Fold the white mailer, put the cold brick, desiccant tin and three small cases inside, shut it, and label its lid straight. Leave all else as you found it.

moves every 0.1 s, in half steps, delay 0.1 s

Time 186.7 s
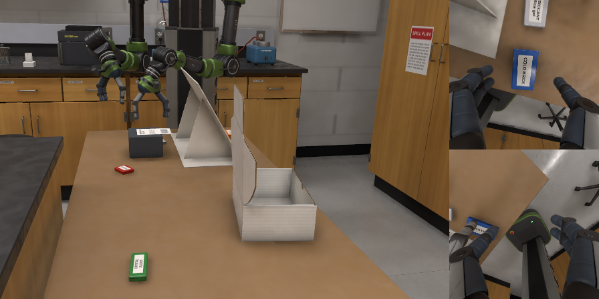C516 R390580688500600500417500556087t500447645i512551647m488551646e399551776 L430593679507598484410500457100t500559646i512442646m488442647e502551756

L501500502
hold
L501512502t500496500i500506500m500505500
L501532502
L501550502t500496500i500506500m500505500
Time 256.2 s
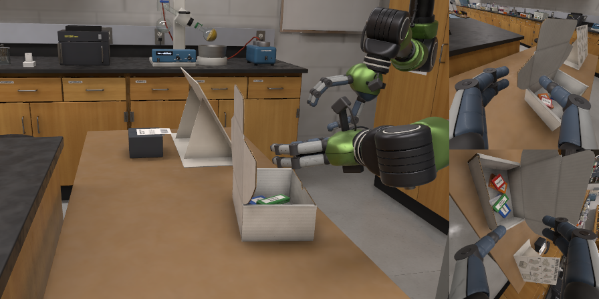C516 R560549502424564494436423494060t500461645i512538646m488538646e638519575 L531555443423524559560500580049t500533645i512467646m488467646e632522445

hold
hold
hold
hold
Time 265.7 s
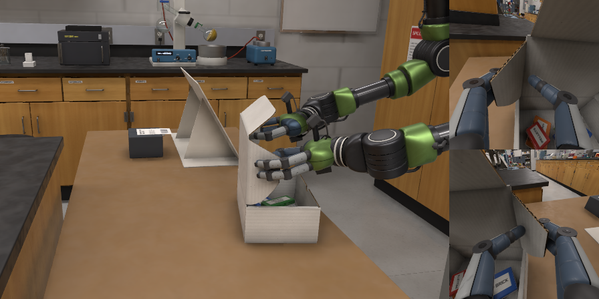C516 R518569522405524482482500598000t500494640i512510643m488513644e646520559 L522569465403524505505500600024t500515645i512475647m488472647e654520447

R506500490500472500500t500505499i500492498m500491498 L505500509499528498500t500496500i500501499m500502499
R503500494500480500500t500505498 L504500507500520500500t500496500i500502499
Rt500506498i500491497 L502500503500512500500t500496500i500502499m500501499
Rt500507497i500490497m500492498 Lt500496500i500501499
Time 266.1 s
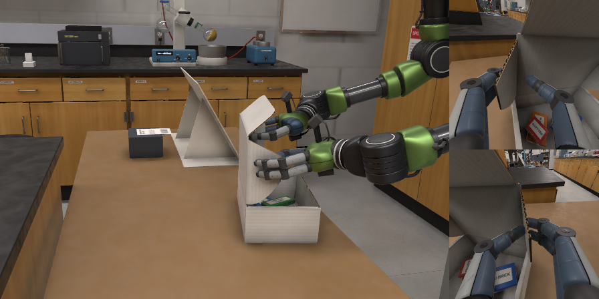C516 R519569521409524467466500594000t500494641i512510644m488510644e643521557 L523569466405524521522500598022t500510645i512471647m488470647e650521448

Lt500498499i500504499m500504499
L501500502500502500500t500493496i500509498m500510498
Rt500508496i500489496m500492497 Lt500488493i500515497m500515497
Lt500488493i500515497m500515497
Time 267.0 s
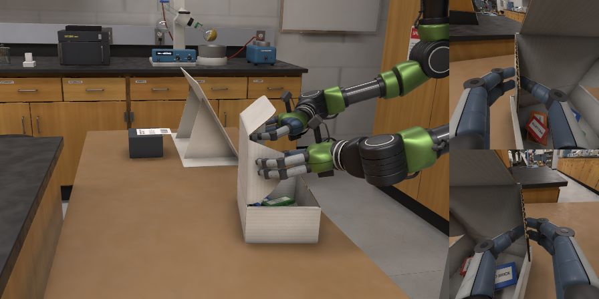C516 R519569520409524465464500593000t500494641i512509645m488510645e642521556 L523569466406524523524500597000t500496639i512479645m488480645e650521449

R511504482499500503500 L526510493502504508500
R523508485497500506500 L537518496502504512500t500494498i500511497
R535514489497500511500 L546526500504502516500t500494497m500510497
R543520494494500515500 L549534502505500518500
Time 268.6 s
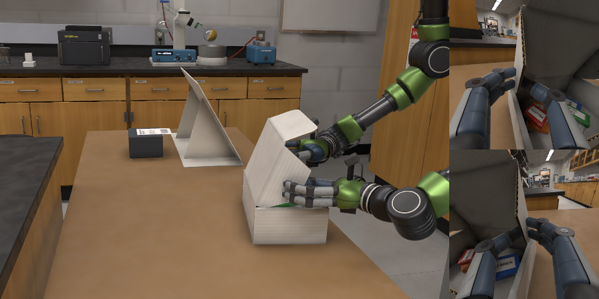C516 R533580519406500465465500594000t500495641i512510646m488512646e642521557 L538581465403500525525501597000t500496641i512480646m488479646e647521449

Rt500506497i500491496m500491496 Lt500493496i500507498m500509498
R506506499t500502499i500497499m500497499 L505506502t500498498i500503499m500503499
R504504500t500499500i500501500m500501500 L504504503t500501500i500499500m500499500
R501500502t500498500i500502500m500502500 L503500501t500502500i500498500m500498500
R497492504t500496500i500503500m500503500 L501492502t500503500i500497500m500497500
R496484500502500495500t500496500i500503499m500503499 L497482499501498493500t500504500i500497500m500497500
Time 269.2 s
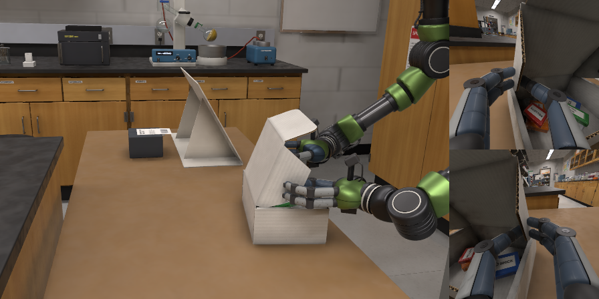C516 R534581520407501464464500593003t500494642i512513646m488515647e642521557 L538581465403501525525501597004t500498641i512477646m488476646e648521450

R495476496503502489500 L496474497498494488500i500498500
R495470491505504484500t500498500i500501499m500501499 L496466497497492483500m500499499
R497464490506506483500 L494462497496490481500i500500499
R498464492506508483500 L494462497496490481500
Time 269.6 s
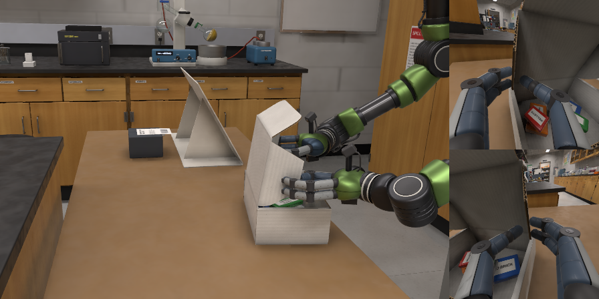C516 R532577519406508466466500594011t500490642i512517646m488518646e646520557 L537577465403509522523500597011t500501641i512474646m488473646e653520450

R498466492506506485500 L494466497496490484500
R497476495503504489500i500498500m500499500 L496476497m500501500
L499486498499496494500i500502500
R500494500501502497500i500497499 Lm500502500
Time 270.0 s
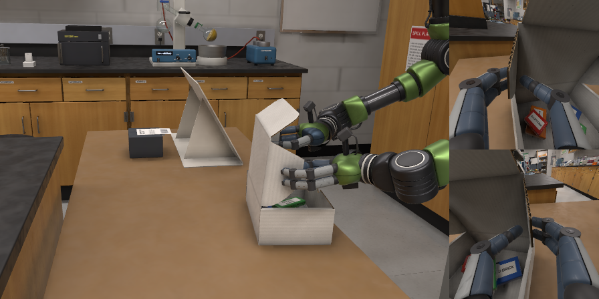C516 R532573518406517469469500595011t500490642i512518646m488519646e652519559 L536573464403517518518500598011t500501642i512473646m488472646e659519451

Ri500497499m500498500
Li500502500
Ri500497499 Li500502500m500502500
R503498496500498500500t500497504i500501501m500501500 L502498503500502500500t500506503i500500501m500501500
R502494492501492497500i500502501 L505494509499506498500t500502501i500504499m500504499
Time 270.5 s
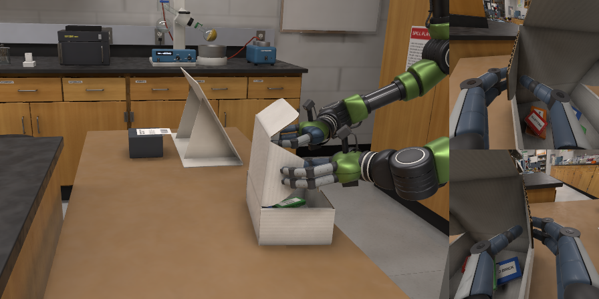C516 R532572518406518470469500595011t500489642i512517646m488518646e652518559 L536572464403518517517500599011t500501642i512474646m488473646e660518451

R501490490503490496500t500498503 L506490515498510497500t500495498i500509498m500509498
R502488487503488494500t500503501 L507488517499510494500t500488494i500513497m500513497
R501490490503490496500t500504500 L508490514499510494500
R501492493501492497500t500505500m500499500 Lt500493497i500510498m500509498
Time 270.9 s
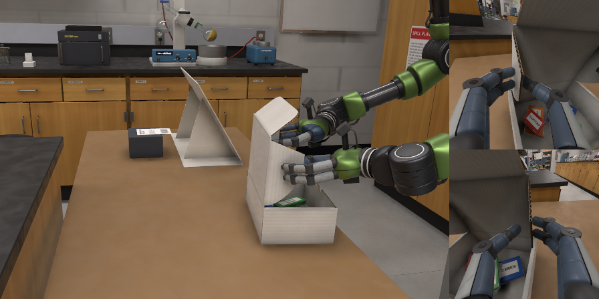C516 R532571516409520465464500593015t500488645i512521647m488520647e652518558 L536571466404521521522500598001t500498640i512479645m488480645e660518451

R501496497t500505500 Lt500494497m500508498
Rt500503500 Lt500494497i500509497m500508498
Rt500503498i500494498m500496499 Lt500493497i500510497m500508498
Rt500507495i500490496m500491497
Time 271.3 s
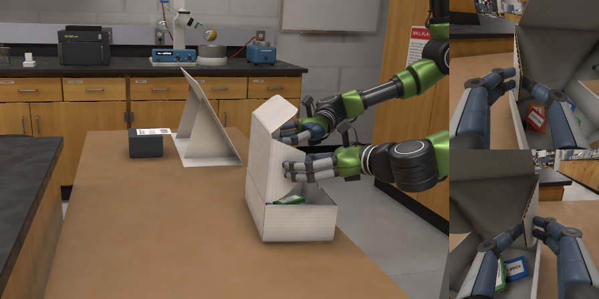C516 R532570516410521463462500592011t500493645i512522647m488520647e652519558 L537571467405522523524500597000t500497640i512480645m488480645e661518451

Rt500512493i500485495m500487496 Lm500509498
Rt500511494m500488496
Ri500487496 Lt500493496i500511497m500510497
hold
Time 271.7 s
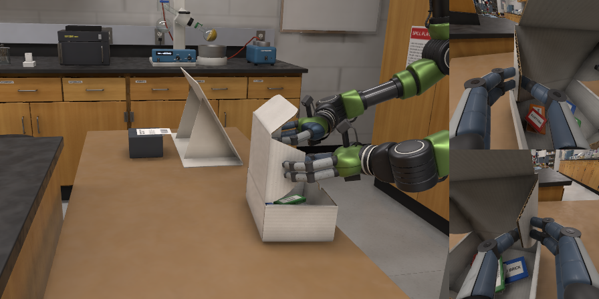C516 R532570516410521463462500593002t500498642i512518646m488515645e652519558 L537571467405522523524500597000t500496641i512479645m488480645e661518451

hold
R501504497 L498504501
R498508497 L495508503
R498508497 L495508507501492502500
R499506498 L493504513501484502500
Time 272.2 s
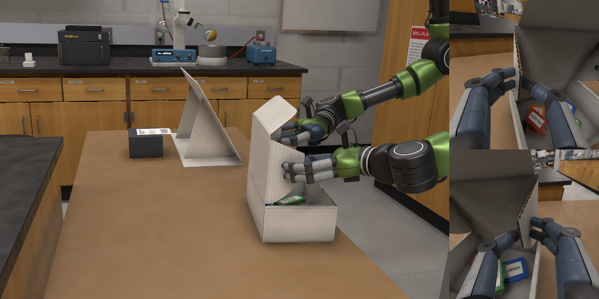C516 R532571516410521463462500593002t500498642i512517646m488515645e652519558 L536571467405522523524500597000t500496641i512479646m488480645e660518451

L495500516500478500500
L497500515500478500500
L498500513
L499500507500492500500
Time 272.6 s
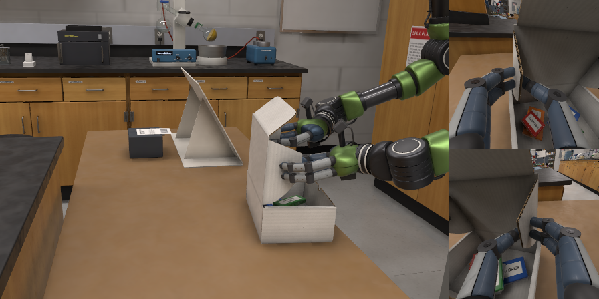C516 R532572516410521463462500593002t500498642i512518646m488515645e651519558 L536572469403522512512500599000t500497641i512479646m488480645e662518448

L500500504
hold
hold
hold
R509508500500500504500 L511506503500502504500
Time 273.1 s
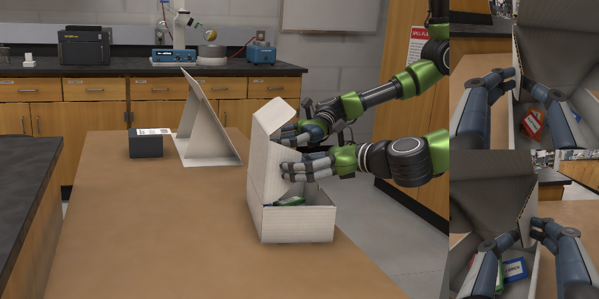C516 R532572516409521463462500593002t500498642i512517646m488515645e651519558 L535572469403522509510500600000t500497641i512479646m488480645e663518446

R518514499499500507500 L519514505499502507500
R527522499499500510500 L526520506499502510500
R530526500500498512500 L530524504498500513500
R528530501500498512500 L530528504498500513500
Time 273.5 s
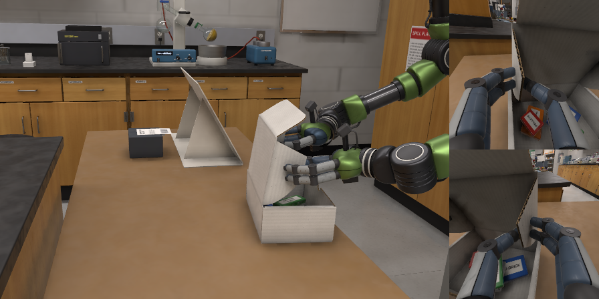C516 R534573516408517463463499593002t500498642i512517646m488515645e652519558 L538573470402518510510501599000t500497641i512479646m488480646e664517446

R526532502500498512500 L527530503498500513500
R523534501500498512500 L525532504500502512500
R522536502499500510500 L523534503499502510500
R520538503499500510500 L520538503499500510500
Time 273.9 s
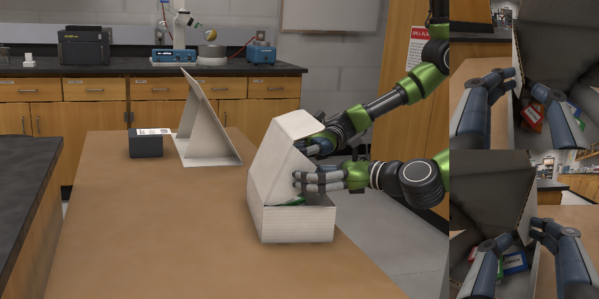C516 R539578516408510463463497593001t500497642i512517645m488514645e651519558 L542577470401510510510502599000t500497641i512480645m488481645e663518446

R517540502499498510500 L517538502499500510500
R514540501500498512500 L515538503499500510500
R512536500500498509500 L512534500499500510500
R507526501501500506500 L507526501
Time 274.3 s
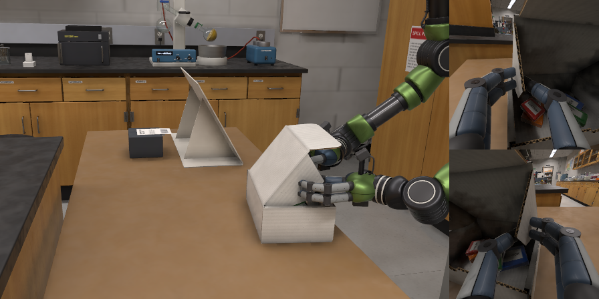C516 R541583517407503463463495593001t500497642i512516645m488514645e648520557 L546583470400503509509503600000t500497641i512480645m488481645e660519446

hold
Lt500491495i500509498m500508497
hold
hold
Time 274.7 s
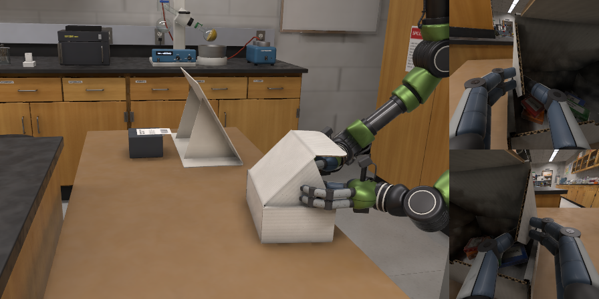C516 R542585517407501463463494593001t500497642i512516645m488514645e645520557 L546585470400501509509504600000t500497642i512480645m488482645e657519446

Rt500507496i500492498m500494498
Rt500502499i500497500m500498500
Rt500499500i500501500m500501500
Rt500498500i500502500m500502500
Rt500497500i500503500m500503500
Rt500496500i500504500m500504500
Rt500481502i500514501m500514500 Lt500490494m500509497
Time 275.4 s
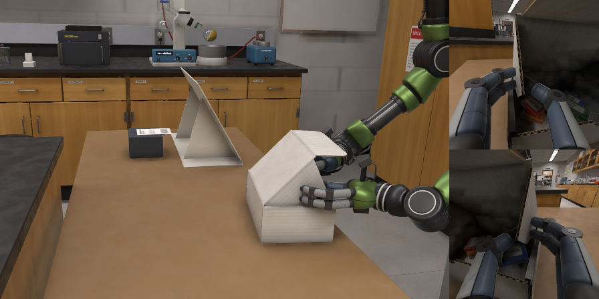C516 R542586517407501463463494593005t500495643i512519645m488516646e645520557 L546585470400501509509504600000t500497642i512480645m488481645e657519446

Rt500478502i500519501m500519500
Rt500481502i500519501m500519500
Rt500489501i500506500m500511500
Ri500497501m500499501
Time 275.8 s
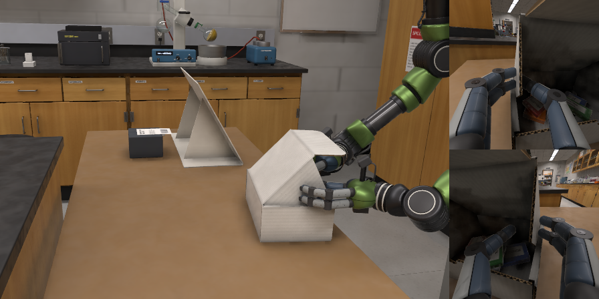C516 R542586517407501463463494593042t500475645i512536646m488533646e645520557 L546585470400501509509504599000t500497641i512481645m488481645e657519445

Ri500491500m500493500
Ri500492500m500492500
Rm500495500
R501500502499502498500
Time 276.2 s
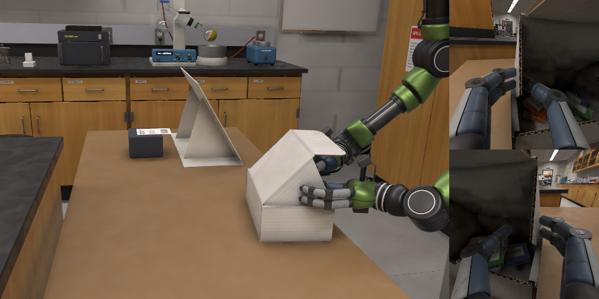C516 R542586517407501463463494593044t500470645i512532647m488531646e645520557 L546585470400501509509504599000t500497641i512481645m488481645e657519445

R508498507498510492500
R519496510496520484500
R537494514497522479500
R554492518498520476500
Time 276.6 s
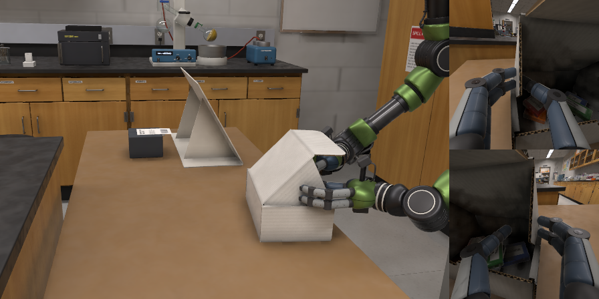C516 R543586518406505467467496594042t500470645i512529646m488529646e648519558 L546585470400501509509504599000t500497641i512481645m488481645e657519445

R573490521502514474500
R587488520506508474500
R589488512515498478500
R583488502528488484500 Lt500489494i500508499
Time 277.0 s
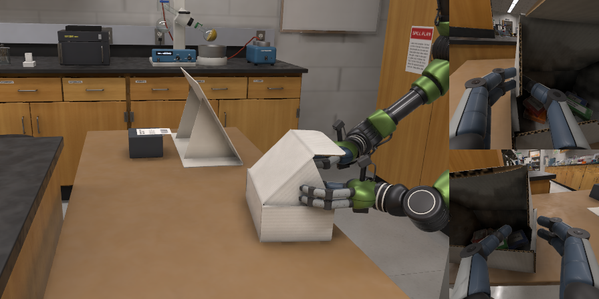C516 R553585521405519476476500597042t500470645i512529646m488529646e663514563 L546585470400501509509504599000t500497641i512481645m488481645e657519445

R568484483541472491500
R556480464552458494500
R549472448554446490500
R548466439554440486500
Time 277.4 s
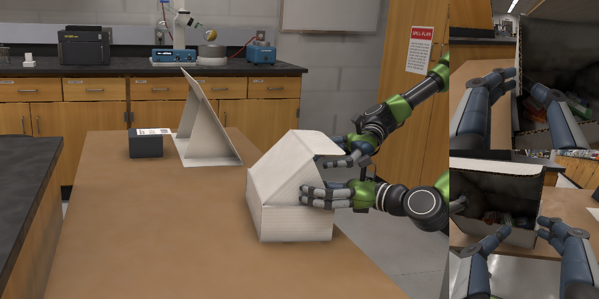C516 R566583519410531469463483591042t500470645i512529646m488529646e675508568 L546585470400501509509504599000t500497642i512481646m488481646e657519445

R547454440558442481500
R541440447562446484500
R524416457568452494500
R500398463571460508500
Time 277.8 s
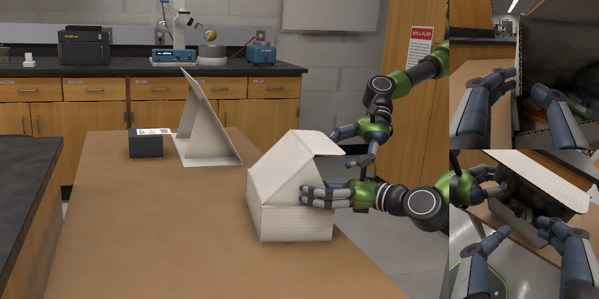C516 R574576508427550454434462565042t500470645i512529646m488529646e674506579 L546585470400501509509504599000t500497642i512481646m488481646e657519445

R470390466573468521500
R443394463576476529500
R418414459579486527500
R404436455579494522500
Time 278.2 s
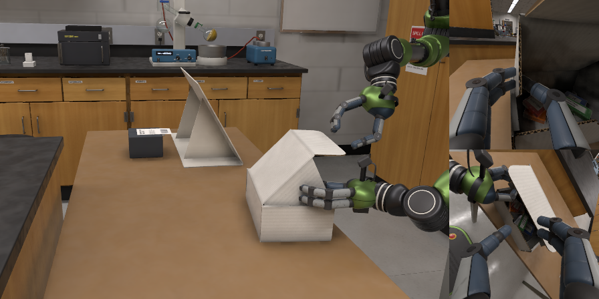C516 R572560502432562462427438529042t500470645i512529646m488529646e660510588 L546585470400501509509504599000t500497642i512480646m488481646e657519445

R408464458570502514500
R423490465556506506500
R452514479537506500500 Lt500489493m500510497
R476532490
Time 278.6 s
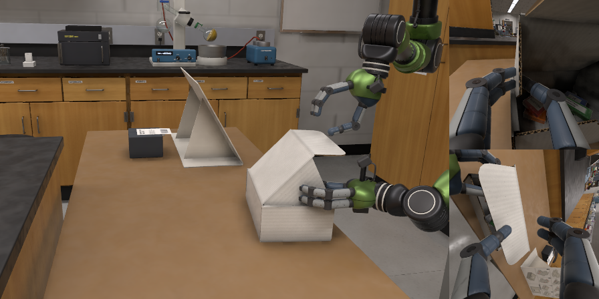C516 R558552496426566486434425499042t500470645i512529646m488529646e638520571 L546585470400501509509504599000t500497642i512481646m488481646e657519445

R495538498
R502536499
R503526501
hold
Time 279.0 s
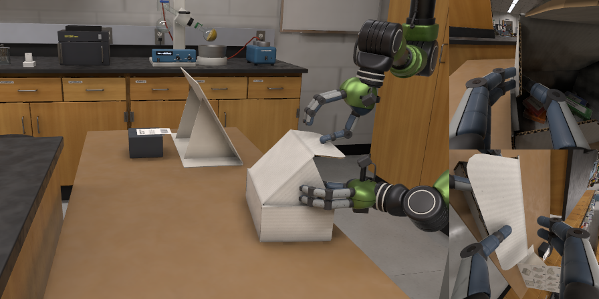C516 R555558495426567493434426494041t500471645i512529646m488529646e634521566 L546585470400501509509504599000t500497642i512481646m488481646e657519445

hold
Rt500497501 Lt500488492i500509498m500511496
hold
hold
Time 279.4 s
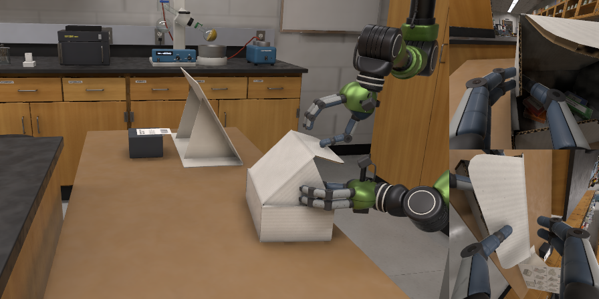C516 R555559495426567493433426494040t500472645i512529646m488529646e635521567 L546585470400501509509504599000t500497642i512481646m488481646e657519445

hold
Rt500497500
Lt500492495i500506499m500507498
Lt500498499i500501500m500502500
Lt500501500i500499500m500499500
Rt500497501 Lt500502500i500498500m500498500
Lt500503500i500496500m500496500
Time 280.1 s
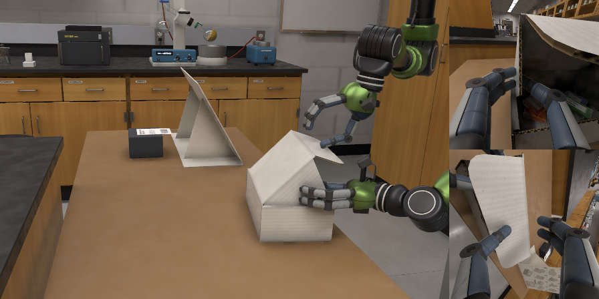C516 R555559495426567493433426494042t500470645i512529646m488529646e635521567 L546585470400501509509504600001t500498642i512480646m488480646e657519445

Lt500508500i500494500m500494500
Lt500526502i500488500m500488500
Li500492500m500492500
Lt500518502i500497500m500496500
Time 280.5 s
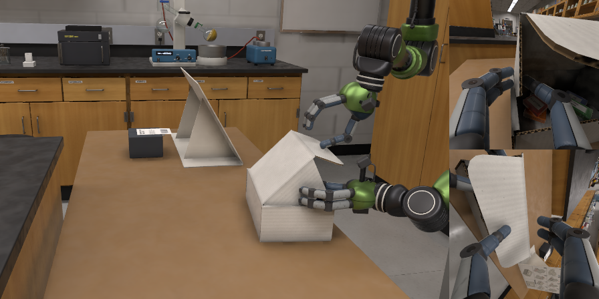C516 R555559495426567493433426494043t500469646i512529646m488529646e635521567 L546585470400502509509504599016t500507643i512474646m488474646e657519446

Rt500499500 Lt500508501i500502500m500502500
Li500505500m500505500
Lt500502501
hold
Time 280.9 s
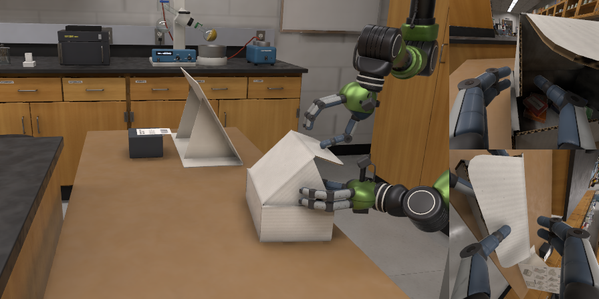C516 R555559495426567493433426494043t500469646i512529646m488529646e635521567 L546585470400502509509504599037t500525645i512471646m488471646e657519446

hold
L504498500501500497500
Rt500499500 L515496494503498489500
Rt500499500 L531494490505494481500
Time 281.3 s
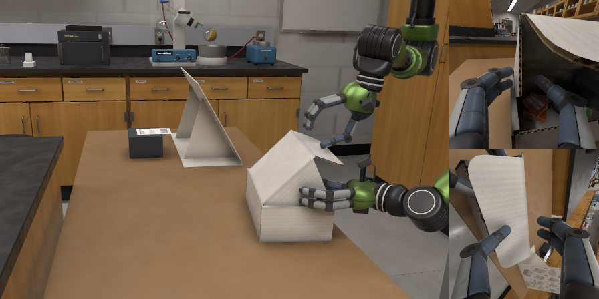C516 R555559495426567493433426494043t500469646i512529646m488529646e635521567 L546585470400502509509504599035t500527646i512474646m488474646e657519446

Rt500500499 L551492490505494476500
Rt500501500 L571490492504494475500
L587488495502496474500
L588488490498494471500
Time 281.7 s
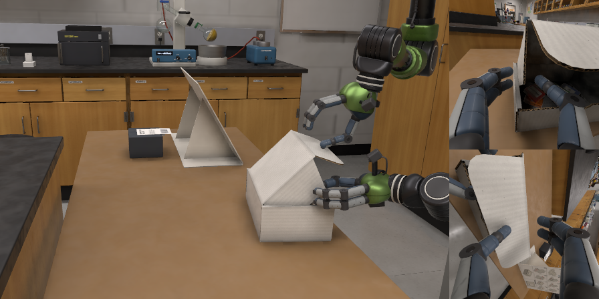C516 R555559495426567493433426494042t500470645i512529646m488529646e635521567 L555585468401516506506500600035t500527646i512474646m488474646e668516445

L565492468489486465500
Rt500499500 L530498442487474459500
R500500500 L486506414485460456500
L450514402489452456500
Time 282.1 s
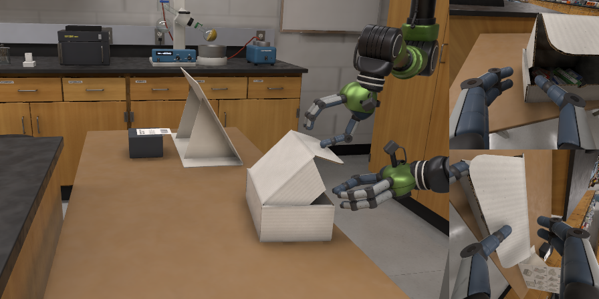C516 R555559495426567493433426494041t500471645i512529646m488529646e635521567 L564584463407536497498504600035t500527646i512474646m488474646e682509444

L414522411498456455500
Rt500498501 L392528425507466455500
L388532434513484445500
L399530437516498434500
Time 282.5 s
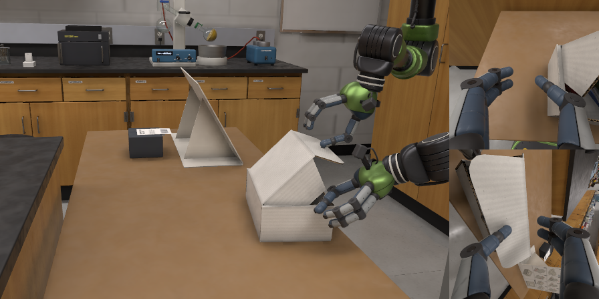C516 R555559495426567493433426494042t500470645i512529646m488529646e635521567 L551589449421557478479508597035t500527646i512474646m488474646e676512448

L419518445520508425500
L437500457521512419500
L448476476523514418500
L447464500519516423500
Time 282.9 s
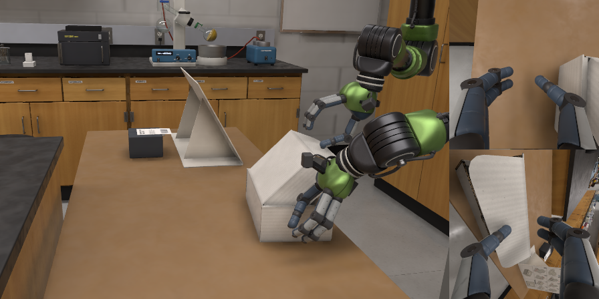C516 R555559495426567493433426494042t500470646i512529646m488529646e635521567 L537592441449586489486504599035t500527646i512474646m488474646e652520450

Rt500499500 L428480527511522434500
L405506551504528450500
L387526565501532461500
L390532577501532469500
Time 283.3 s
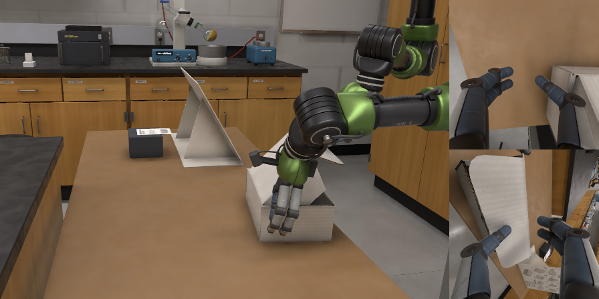C516 R555559495426567493433426494042t500470646i512529646m488529646e635521567 L525591445482598499499501600035t500527646i512474646m488474646e623521444

L414530596501526477500
Rt500499500 L442528615
L471526628501508493500
L490524634
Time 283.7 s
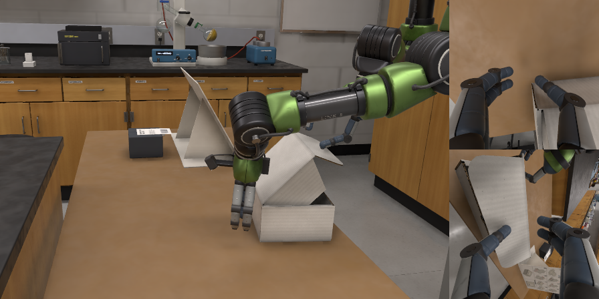C516 R555560495426567493433426494043t500469646i512529646m488529646e635521567 L512597461495600500513500599035t500527646i512474646m488474646e596513444

L502518627
R501504502 L508510617
R497520504501500502500 L513504605
R495536507499500503500t500499500 L517500591
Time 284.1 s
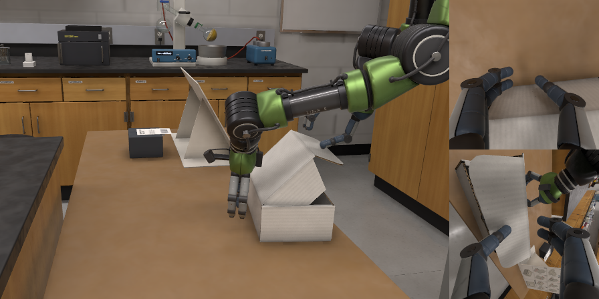C516 R555560495426567493433426494042t500470645i512529646m488529646e635521567 L511600481496600500514500599035t500527646i512474646m488474646e590511452

R492550507500502504500 L522498563
R491554505 L523498537
R488554502500500504500 L520498516
R486546499
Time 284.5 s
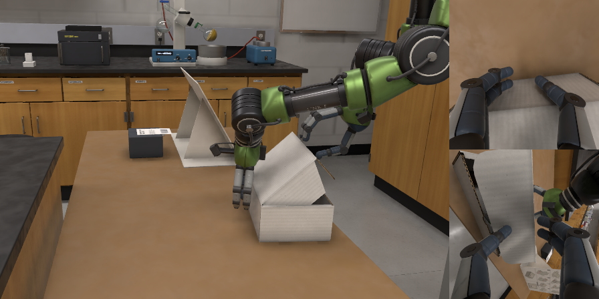C516 R554567496425566494435424495042t500471645i512529646m488529646e635521568 L514599492495600500513500599035t500526646i512474646m488474646e592511456

R490530499
R495516498499500503500
hold
hold
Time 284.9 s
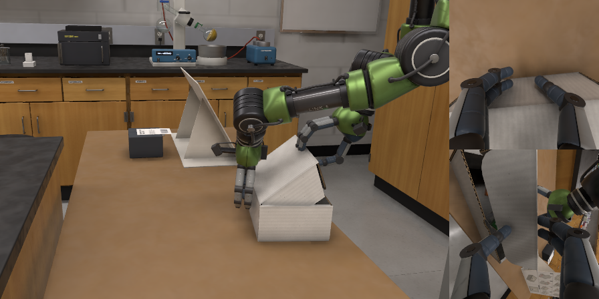C516 R552572496424565493436424494042t500470645i512529646m488529646e635521567 L515599492495600501513500599035t500526646i512474646m488474646e593512456

hold
R497514499499502503500 L504500500
R497528499500502504500
R500540500
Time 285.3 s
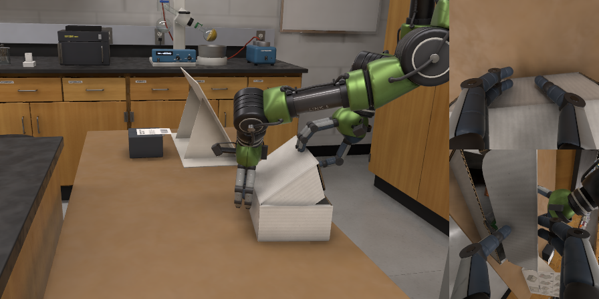C516 R552573496423564494436423495043t500470645i512529646m488529646e635521567 L515599492495600501513500599035t500526646i512474646m488474646e593512456

R504544500t500499501 Lt500501500
R512542500500500500500
R519538501500500496500
R523532501500500484500
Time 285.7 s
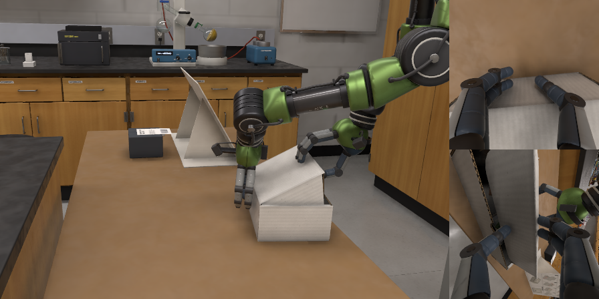C516 R552580496423563494437423495043t500469646i512529646m488529646e635521567 L515599492495600501513500599035t500527646i512474646m488474646e593512456

R526528502502500474500
R521532500501500469500t500501500i500498500
R513542499501500469500t500502499i500499500
R506546499502500474500i500498500m500498500
